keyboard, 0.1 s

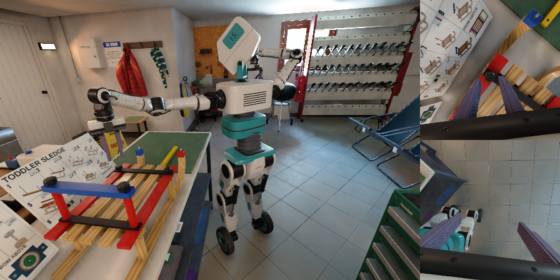R 343 236 1608, 0 100 0, 89 0 46, 128. L -425 377 729, 0 100 0, 82 1 57, 40. Base. Camera 602, -2 40 92, 100 4 0

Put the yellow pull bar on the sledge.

-
